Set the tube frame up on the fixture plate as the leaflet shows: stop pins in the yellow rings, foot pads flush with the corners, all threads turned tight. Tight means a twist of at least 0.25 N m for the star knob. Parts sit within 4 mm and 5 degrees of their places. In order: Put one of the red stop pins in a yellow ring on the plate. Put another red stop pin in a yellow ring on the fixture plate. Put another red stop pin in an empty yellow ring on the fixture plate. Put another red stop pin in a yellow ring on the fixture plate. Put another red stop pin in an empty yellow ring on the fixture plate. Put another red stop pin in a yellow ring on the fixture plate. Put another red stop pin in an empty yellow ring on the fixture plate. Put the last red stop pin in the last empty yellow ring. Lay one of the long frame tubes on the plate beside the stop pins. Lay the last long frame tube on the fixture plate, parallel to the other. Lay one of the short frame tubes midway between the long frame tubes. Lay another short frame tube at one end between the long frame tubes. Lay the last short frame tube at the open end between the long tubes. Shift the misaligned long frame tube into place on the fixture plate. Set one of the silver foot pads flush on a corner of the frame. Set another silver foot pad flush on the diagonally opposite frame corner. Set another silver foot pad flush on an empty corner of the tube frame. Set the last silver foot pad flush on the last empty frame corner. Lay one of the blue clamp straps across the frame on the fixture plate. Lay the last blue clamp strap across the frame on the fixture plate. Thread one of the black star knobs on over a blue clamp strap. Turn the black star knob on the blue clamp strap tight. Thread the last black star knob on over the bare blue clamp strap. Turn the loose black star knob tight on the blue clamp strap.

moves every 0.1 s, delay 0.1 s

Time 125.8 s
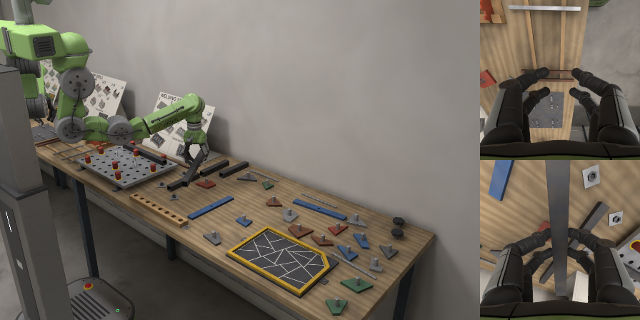C523 R449681667501600500400501509019t519483645i518517645m482517645r482482645e383634629 L248674773500600500433500426034t519525646i518475647m482475647r482525647e273633704

R454499534500486501500
R453499532500486501500
R450499529500486501500
R449498526500487500500
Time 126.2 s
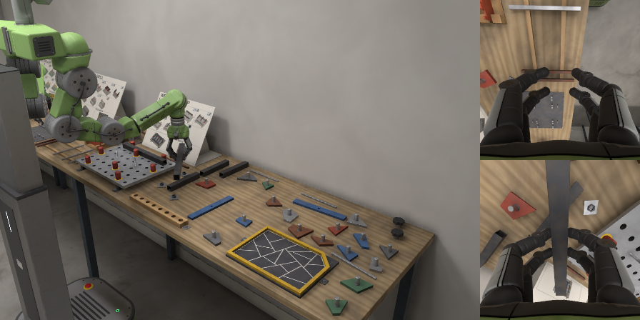C523 R429681681500600500401500489019t519483645i518517645m482517645r482482645e373635629 L248674773500600500433500426034t519525646i518475647m482475647r482525647e273633704

R447499521500487500500
R446498517500486501500
R445499512500486501500e483507490
R443499509500486501500e484510489
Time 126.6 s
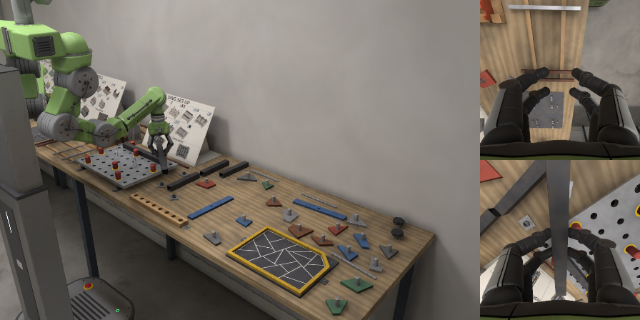C523 R406681689501600500405501469019t519483645i518517645m482517645r482482645e365637626 L248674773500600500433500426034t519525646i518475647m482475647r482525647e273633704

R443499506500486501500
R444498505500487501500
R443499504500487501500
R443499504500486501500
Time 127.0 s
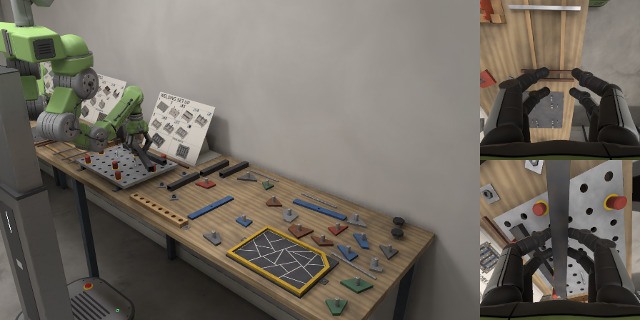C523 R381681692501600500413501451019t519483645i518517645m482517645r482482645e360639620 L248674773500600500433500426034t519525646i518475647m482475647r482525647e273634704

R444499505500486501500
R445500504500487501500
R450501504500488501500
R456502503500489501500e497498504
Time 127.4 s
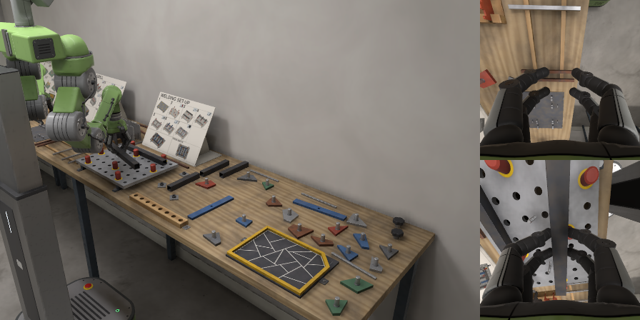C523 R358682694501600500424500435019t519483645i518517645m482517645r482482645e358640620 L248674774500600500433500426034t519525646i518475647m482475647r482525647e273634704

R463504502500491501500
R470506502500493500500
R481509501500495500500
R490510500500496501500
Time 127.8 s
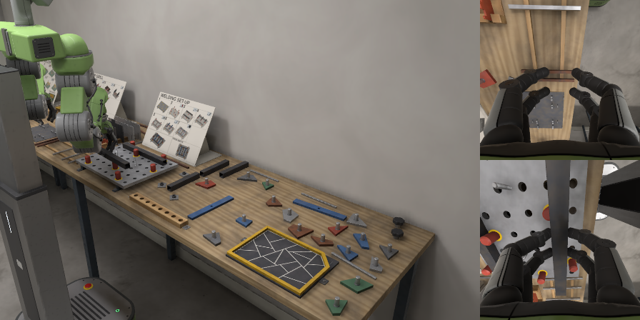C523 R345685695501600500432500427019t519483645i518517645m482517645r482482645e357641622 L247674774500600500433500426034t519525646i518475647m482475647r482525647e273634704

R496508498
R499503499
Rm500468482
hold
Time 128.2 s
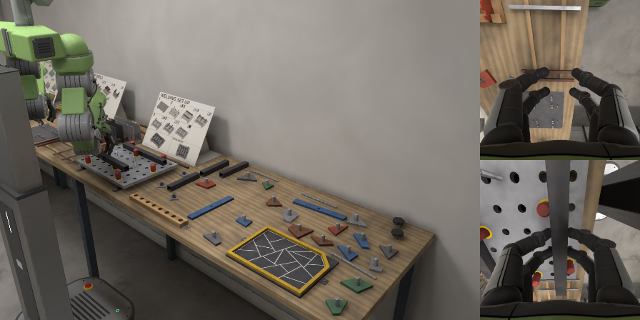C523 R344688695500600500433500425019t519483645i518517645m482517645r482482645e357643621 L248674773500600500433500426034t519525646i518475647m482475647r482525647e273634704

hold
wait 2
R501499497500500499500
hold
hold
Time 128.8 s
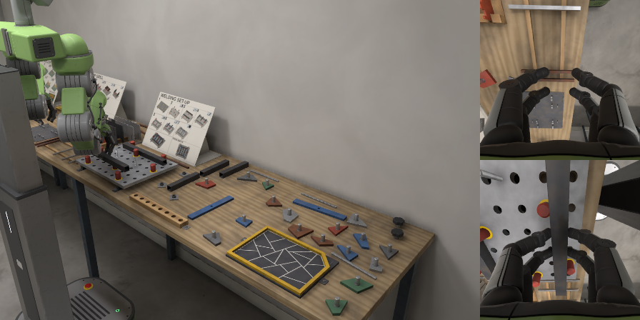C523 R344688695500600500433500425019t519483645i518517645m482517645r482482645e357643621 L248674774500600500433500426034t519525646i518475647m482475647r482525647e273634704

hold
R502499498
R503501498499500499500
R502505498
R500510499
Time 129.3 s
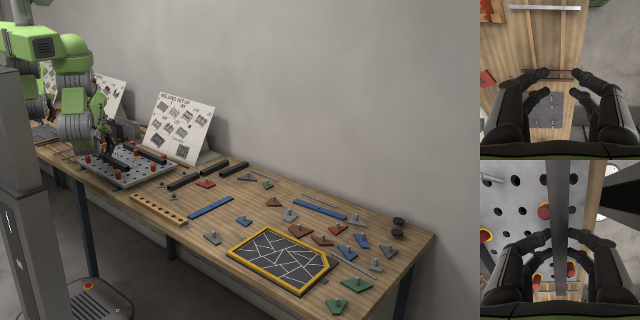C523 R345689695501600499433500425019t519483645i518517645m482517645r482482645e357643621 L248674774500600500433500426034t519525646i518475647m482475647r482525647e273634704

R500513499
R500514498
R500514498
R500513498
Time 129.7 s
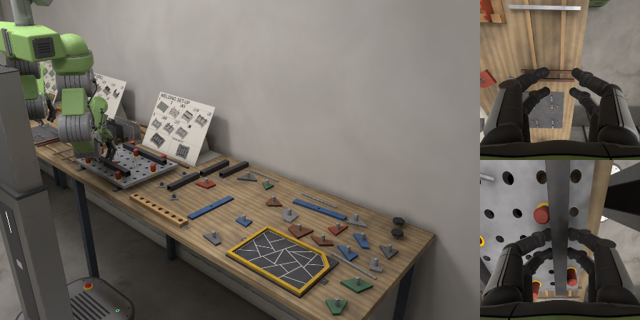C523 R345696695501600499433500425019t519483645i518517645m482517645r482482645e357647621 L248674773500600500433500426034t519525646i518475647m482475647r482525647e273634704

R499507498
R499501497
R499498497
hold
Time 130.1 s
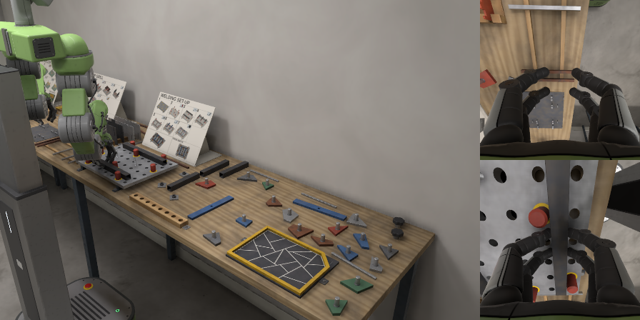C523 R345698695501600499434500425019t519482645i518517645m482517645r482482645e357648620 L248674774500600500433500426034t519525646i518475647m482475647r482525647e273634704

hold
R499499498500500501500t500518492i500475488m500475488r500527487
Rt500506498i500491497m500491497r500510497
Rt500499500i500501500m500501500r500499500
Rt500499500i500501500m500501500
